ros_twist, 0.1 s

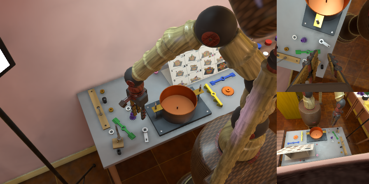R 430 224 1023, 0 -1 -100, -99 -13 1, 31. Camera -149 565 2067, 52 -31 -79, -59 -81 -7

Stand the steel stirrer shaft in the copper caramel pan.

twist: {linear: {x: 0.085, y: 0.221, z: 0.037}, angular: {x: -0.01, y: 0.00, z: 0.31}}
gripper: {position: 0.031}
